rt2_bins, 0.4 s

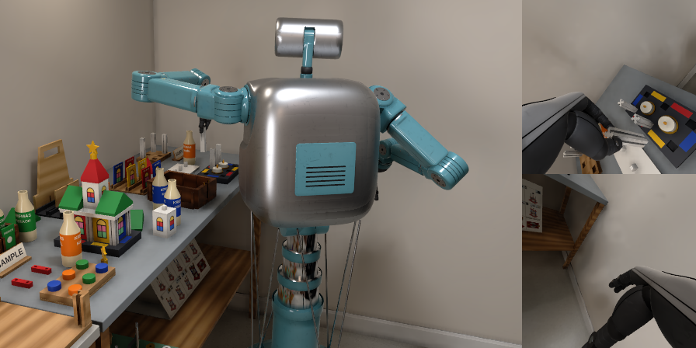R 249 -350 0, -9 0 -100, 100 0 -9, 96, tips 15 -12 123, 21 106 124, 4 106 125. L 543 242 191, 1 19 -98, -84 54 10, 5, tips 15 -32 124, 16 -60 125, 6 -45 63. Base. Camera -1433 532 664, 92 -25 -31, -25 -97 4

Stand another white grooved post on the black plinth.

0 128 128 128 128 128 128 0 128 128 128 128 128 128 128 128 128 111 125 86 127 142 136 255 128 128 128 128 128 128 128 128 128 128 128 128
